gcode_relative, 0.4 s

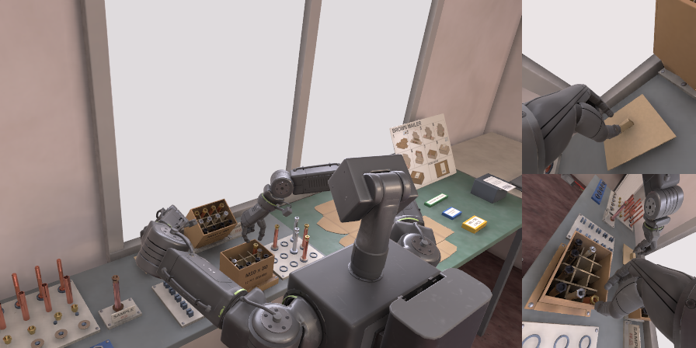R 540 -109 123, 1 -14 -99, 38 92 -12, 15, tips 14 19 105, 14 56 106, 6 38 55, -8 35 48, -18 34 43. L 724 125 64, 10 0 -99, -99 -10 -10, 9, tips 13 -24 105, 13 -54 106, 6 -36 63, -8 -34 56, -18 -33 50. Base. Camera -349 621 952, 68 -57 -46, -61 -79 8

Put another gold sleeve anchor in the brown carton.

T1 G91 G1 X18.0 Y-64.4 Z14.3 A4.7 B-0.6 C-13.5 S12.9
T1 M100 (thumb) -0.4 6.0 0.2
T1 M100 (middle) 0.0 -0.5 4.4
T1 M100 (ring) 0.1 -1.0 6.8
T1 M100 (little) 0.8 -1.1 5.4
